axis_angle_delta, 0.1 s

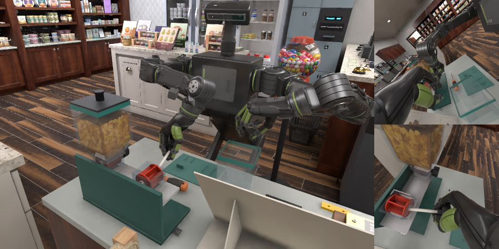R 535 73 160, 41 29 -86, -5 -94 -34, 0, tips 16 46 119, 23 53 123, 5 55 122, -10 44 55, -22 42 51. L 453 271 266, 4 -35 -93, -10 93 -36, 12, tips 15 -33 124, 23 -60 126, 6 -60 125, -10 -40 66, -21 -39 59. Base. Camera 1040 441 563, -77 -48 -43, -54 84 2

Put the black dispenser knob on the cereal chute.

right position: 0.8 0.2 -0.6; rotation: -0.17 0.96 0.24 1.5; thumb: 0.3 1.5 -0.7; index: -0.2 -1.0 -0.4; middle: 0.0 -1.0 -0.3; ring: -0.1 -0.1 0.0; little: 0.1 -0.1 0.0
left position: 0.6 0.1 -0.3; rotation: -0.12 0.98 -0.13 0.4; thumb: 0.0 0.0 0.0; index: 0.0 0.0 0.0; middle: 0.0 0.0 0.0; ring: 0.0 0.0 0.0; little: 0.0 0.0 0.0
base: 0.1 0.0 0.0
